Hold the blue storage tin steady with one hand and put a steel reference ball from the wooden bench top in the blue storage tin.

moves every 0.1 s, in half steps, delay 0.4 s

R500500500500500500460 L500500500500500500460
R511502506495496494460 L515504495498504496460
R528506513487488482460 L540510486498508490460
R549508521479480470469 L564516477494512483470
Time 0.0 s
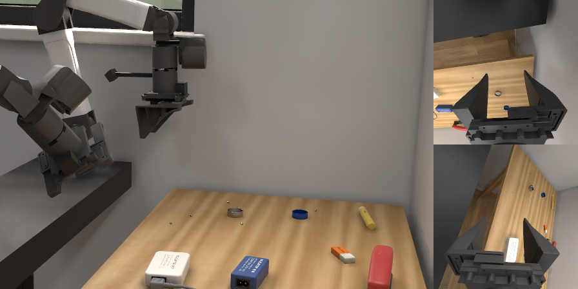C512 R448583571539571558587450502075 L465583656501600501518499598075

R565508527474474457500 L584520468494516477500
R573506530471470452500 L596520465492518473500
R574508532468466451500 L600520463491520471500
R573510530468464451500 L600520463490520469500
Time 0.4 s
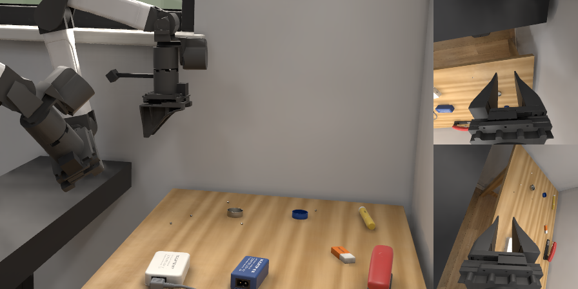C512 R449584572539573557586450506018 L466584656501600501520499598024

R572512531467464452500 L598522464490520469500
R569514530465462452500 L600522463490520469500
R568514533466460454500 L601522462490520469500
R571516534466460456500 L606520462489520467500
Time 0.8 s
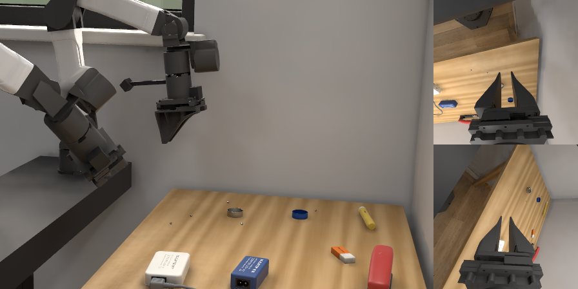C512 R457586575543573553577440521016 L476587652509600498526499597021

R571516534466458456500 L607518464487520466500
R570518532467458458500 L606518467487520466500
R568518533466458459500 L607516468485520467500
R567518531466458459500 L607516468485520467500
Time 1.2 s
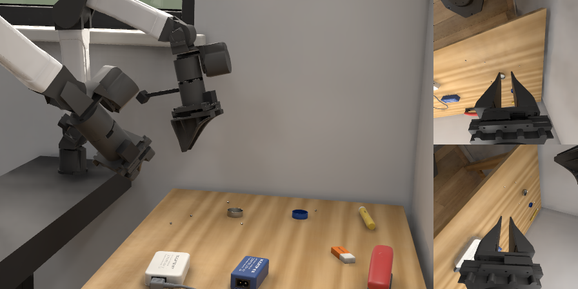C512 R468589581548572550557431545016 L489591647521598493535499594021

R567518531466458459500 L607514468484520465500
R566520529466458459500 L607516468484520465500
R565520527466460459500 L606514467484520465500
R565520527465460457500 L608514466482520466500
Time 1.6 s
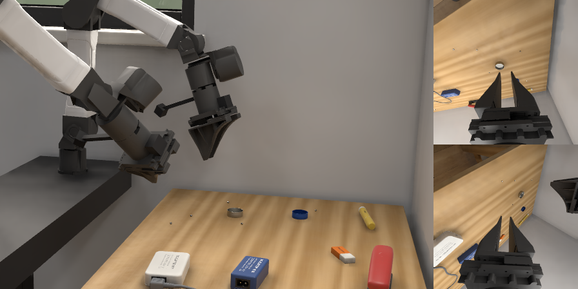C512 R477592586551571548535431564016 L502594643532594486542499591021

R567520526465460457500 L609512465481520465500
R568518528465460457500 L608512466481520465500
R571518529465460457500 L604510467482520466500
R569520530465462457500 L604508467482522466500
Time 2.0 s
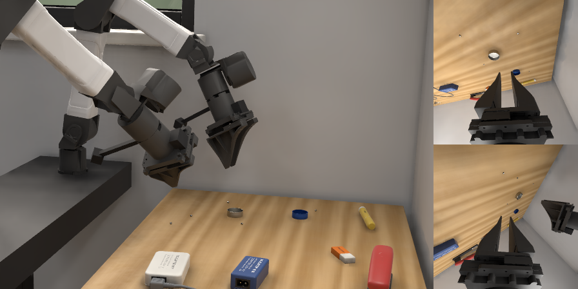C512 R485595591554570548514437576016 L512598640540589479548499588021

R569522530465462457500 L604508467482522466500
R571524529465462457500 L604510467482522466500
R571524529465462457500 L600508469482522466500
R571522529465462457500 L598506473484522465500
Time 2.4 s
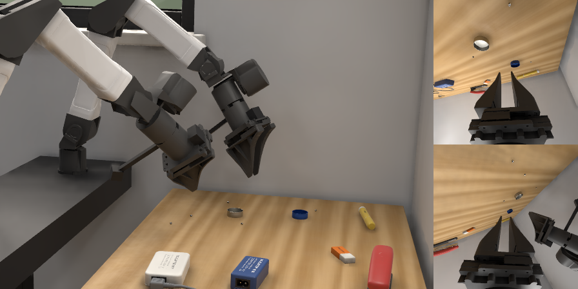C512 R495598596557567548486451586016 L527602636549581468555499583021

R570520532465460457500 L590504476484522465500
R570522532465460457500 L583504479486520469500
R570524532465460457500 L573502482487518471500
R558520526470466463500 L556498483491516476500
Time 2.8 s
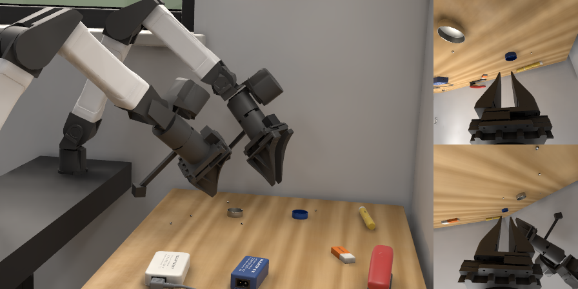C512 R505602601561563548463469588016 L540606633555572458562498579021

R541512516 L538494487
hold
hold
R508502503496496495500 L510498498498504496500
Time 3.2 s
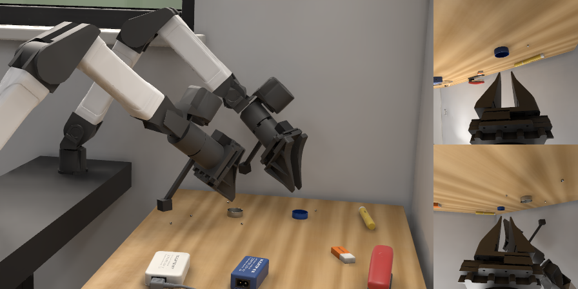C512 R514606606563560550444490582016 L551608631560563450567495574021

R507528510491498504500 L507518501503508505500
R508556516486498513500 L505538506506514517500
R501574517481498520500 L498556505509518524500
R493580508479500525500 L486568504510518531500
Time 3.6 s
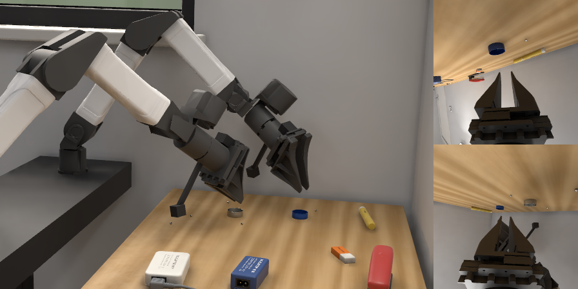C512 R517607608564558551438500578016 L554607630561558447569493572021

R486564498481500522500 L478558499508516527500
L475542498
hold
hold
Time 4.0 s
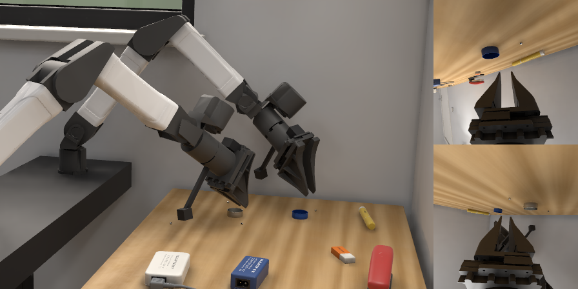C512 R520611611562560550437500578016 L557610630559560446571493570021

R502514499498500501500 L497516497500502504500
R509516505502500499500 L505520497500498500500
R510520507 L507526497501498502500
R509518509 L505524497
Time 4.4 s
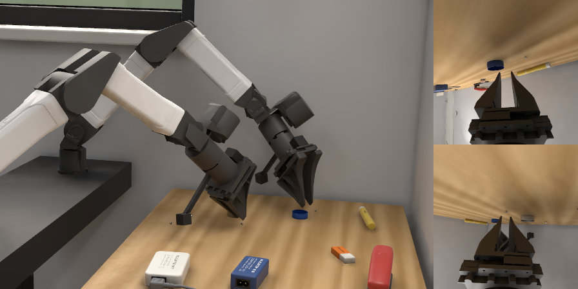C512 R519618612557568547436500577016 L555616630549568445575498566021

R508512507 L506518499500498500500
hold
L507504501
hold
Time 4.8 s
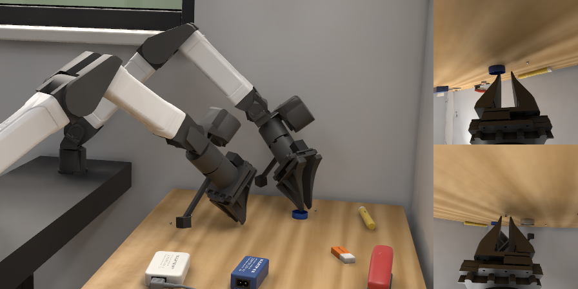C512 R519620612556569546436500577016 L555619630547569445576500565021

L504500500500498500497
L504498498500500500500
L501498497500500500497
hold
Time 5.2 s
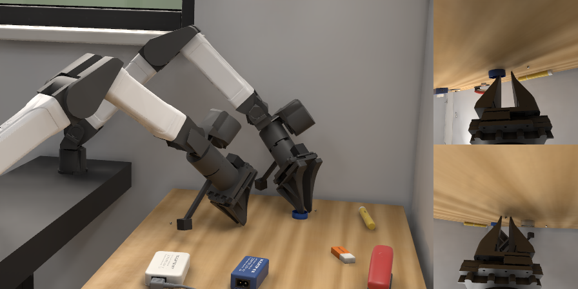C512 R519621612556568546436500577016 L555621630547569445576500565021

L497502499500500500497
hold
L497502499500500500497
hold
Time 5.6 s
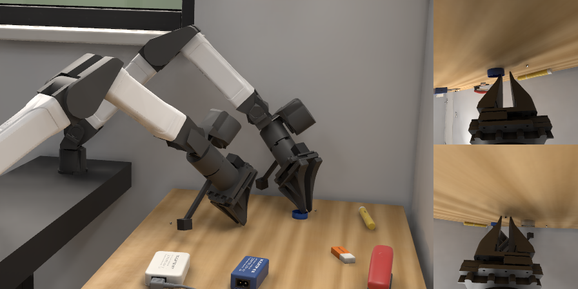C512 R519621612556568546436500577016 L556620630548569445576499565015

L502498499500500500497
hold
hold
R504504505502500499497 L487498486
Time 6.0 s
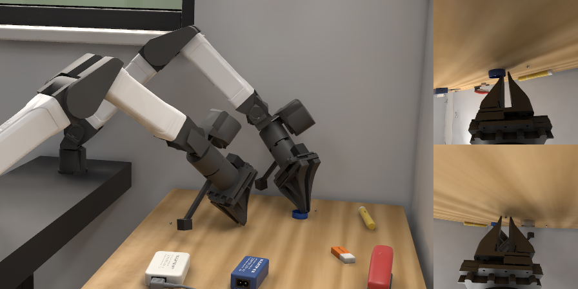C512 R519621612556568546436500577016 L555621630547569445576500565009

L473496475501498497500
R502504504500500500497 L466494469
R502504504 L471494471501494497500
R501504502500500500497 L488494484500494496500
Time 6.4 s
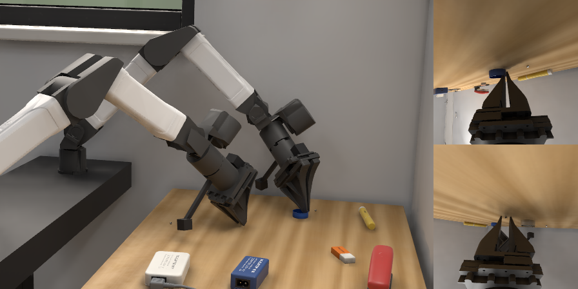C512 R519621612557568546436500577016 L555620630548569445576499565003

hold
R500504500500500500497
hold
R500502500501502502500 L505494502
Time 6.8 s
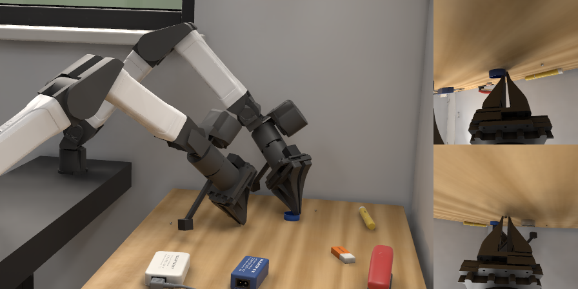C512 R520620613557568547436500577005 L550621625547569445576499565003

R507488501508510503500
R514472502518518505500
R520464504527528510507
R525458506534534513500
R533456509541540512500
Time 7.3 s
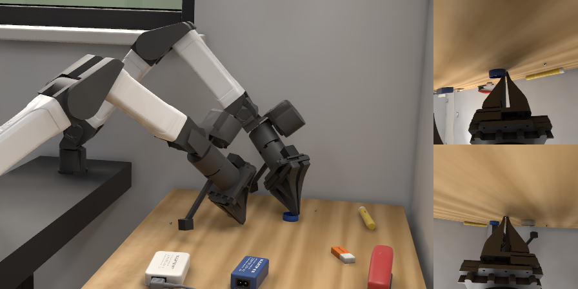C512 R520620613557568547436500577003 L550620625548569446575499566003

R535460510543542513507
R537464514546542514500
R541466518546542514500
R544472519546542514500
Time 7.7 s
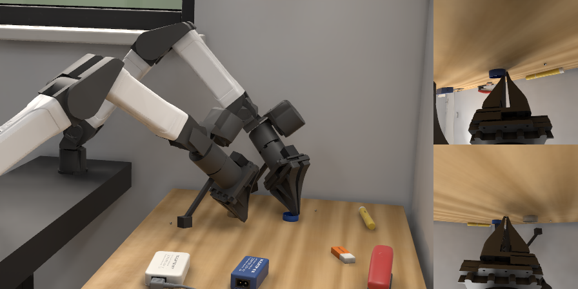C512 R521619612558567547442494581004 L550620625548569446575499566003

R543482517546542514500
R542490514545542517500
R543492513545544517500
R545490512545544517500
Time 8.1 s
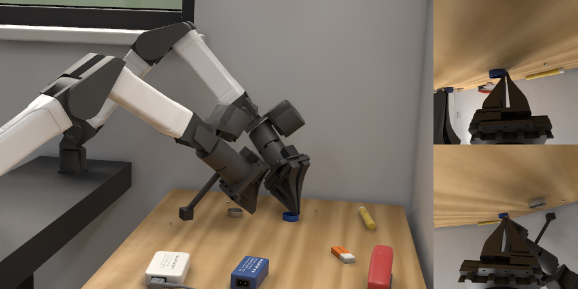C512 R526614613563562547460473588004 L550620625548569446575499566003

R544492510544544515500
R543494511544544515500
R540496510544544515500
R538498511544544515500
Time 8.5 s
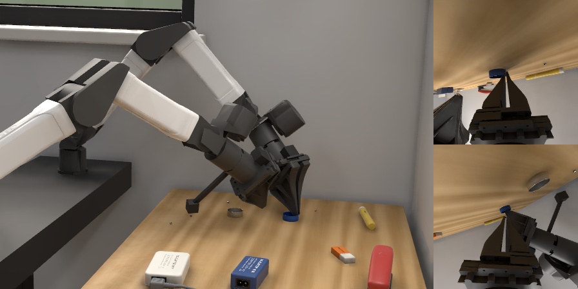C512 R531612615567558547476456587004 L550620625549569446575499566003

R537496509546544514500
R535498508547544516500
R532498507547544516500
R527500505546544514500
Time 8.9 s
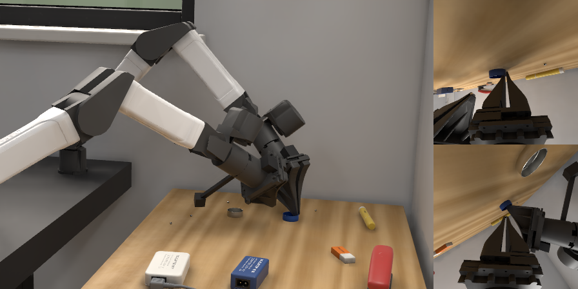C512 R537612616572554544498438578004 L550620625549569446575499566003

R522500505543544513500
R517500503535536510500
hold
hold
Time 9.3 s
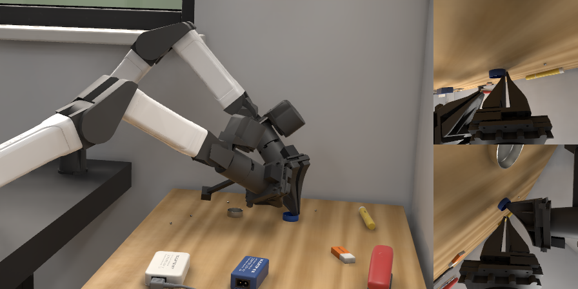C512 R541612618575551541517425564004 L550620625549569446575499566003

hold
R506504504
R506510508503502501500
R506514513503502503500
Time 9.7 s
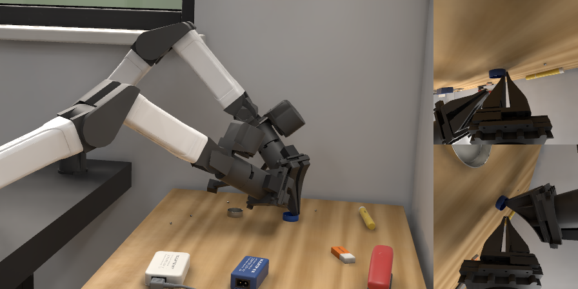C512 R543613618579550536531417547004 L550620625549569446575499566003

R506512513
R501518511
R499524507499502507500
R498524505
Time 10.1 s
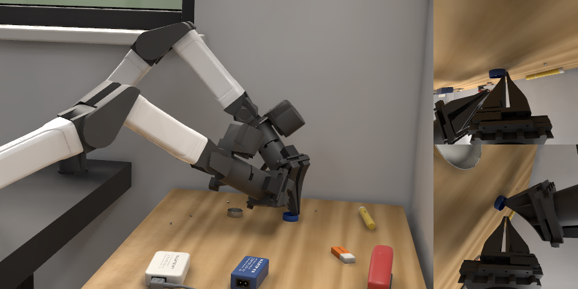C512 R544613619579549536533416543004 L550620625549569446575499566003

R498522505499502507500
R497524503
R497522503499502507500
R498524501499500507500
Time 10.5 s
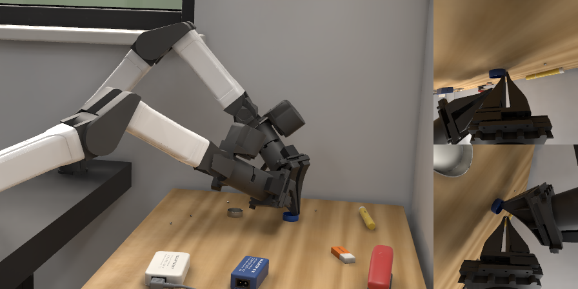C512 R545613621580548537532415541004 L550620625549569446575499566003

R498522501
R496522500499500507500
R494522501
R496520500
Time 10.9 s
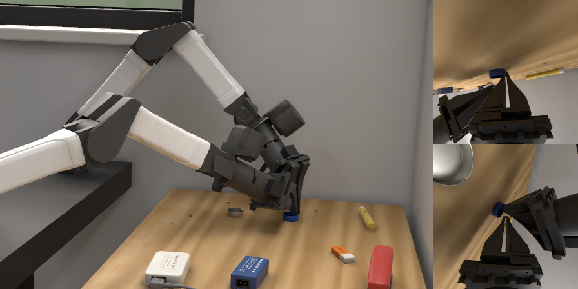C512 R545615622579549537533415541004 L550620625549569446575499566003

R496520500
R496520500
R494520501
hold
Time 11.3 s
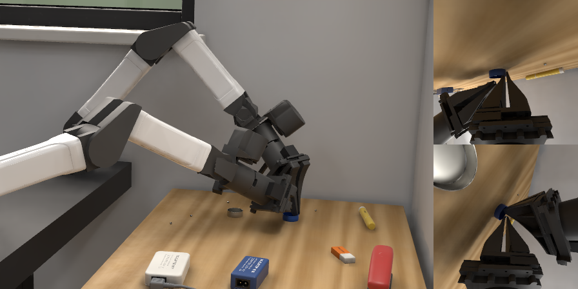C512 R545616623578550537534416542004 L550620625549569446575499566003

R496512500
hold
hold
R496510500499498503510
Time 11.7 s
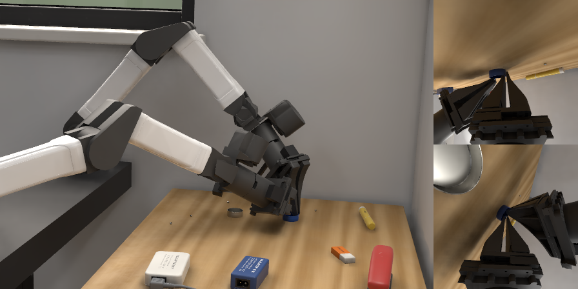C512 R545617623578551536535416542004 L550620625549569446575499566003

R496510500499498503506
hold
hold
hold
hold
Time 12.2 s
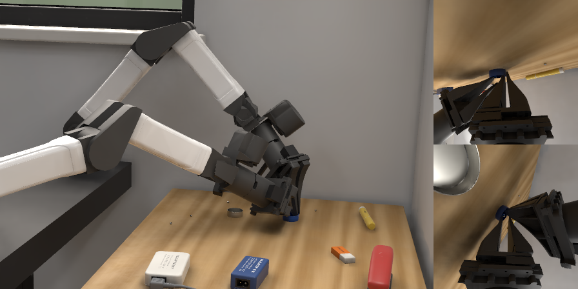C512 R546617623579550537534415541014 L550620625549569446575499566003

R495494498
R496474495498498501500
R495462494497496499500
R493456490
R492454488500496496500
R491460484500496496500
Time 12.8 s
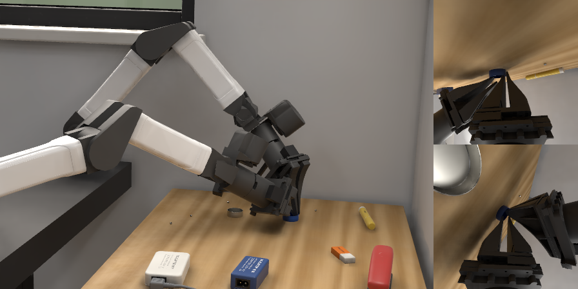C512 R546617623578550537535416541010 L550620625549569446575499566003

R491460480
R491456476501496493500
R487452466
R482452460501496493500
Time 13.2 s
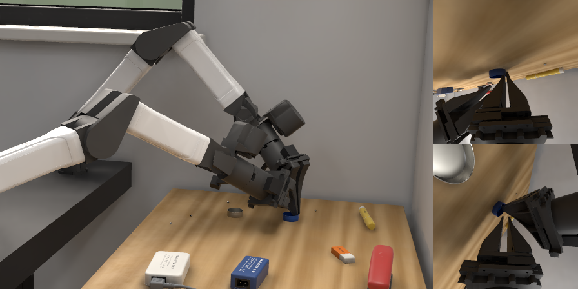C512 R545613621578551537535416542010 L550620625549569446575499566003

R485458467
hold
hold
hold
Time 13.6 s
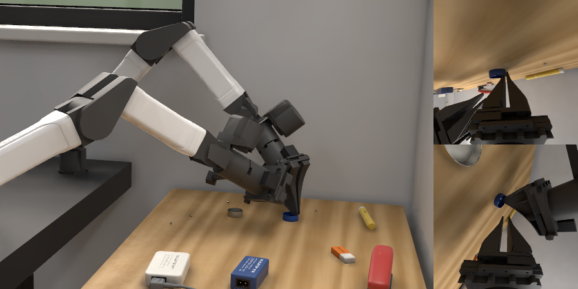C512 R542610616577552536535417544010 L550620625549569446575499566003

R484484494489490494540 L504494500499498498509
R466482485474482492540
R451478474460476490540
R443476467451472490531 L504492500
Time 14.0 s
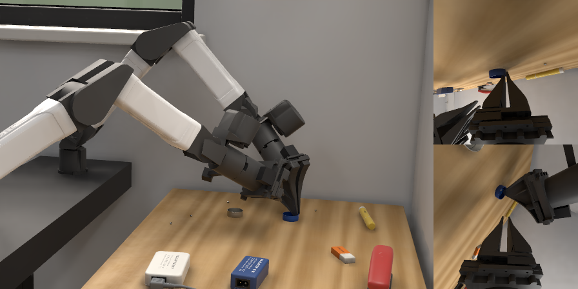C512 R540606612578551536534417544010 L550620625549569446575499566003

R439480464447468489500 L504480500
R436482461445468490500 L503466501
R437482459444466488500 L499454503500500500500
R434480458444466488500 L494450505
